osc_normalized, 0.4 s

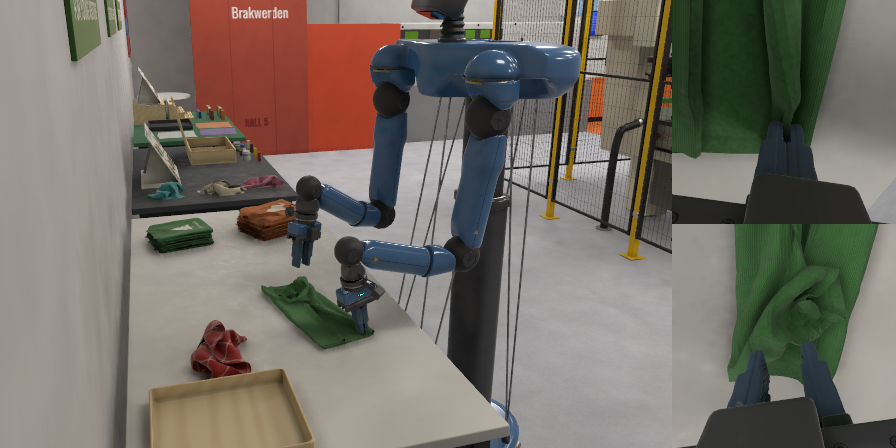R 431 -155 111, 13 -1 -99, 95 30 12, 30. L 402 142 24, -18 0 -98, -98 -1 18, 4. Base. Camera 1197 1412 800, -47 -83 -31, -87 49 0

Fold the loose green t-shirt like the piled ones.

[0.053, 0.057, -0.043, -0.035, 0.021, 0.361, 0.37, 0.000, 0.000, 0.000, 0.000, 0.000, 0.000, 0.98, 0.000, 0.000, 0.000]
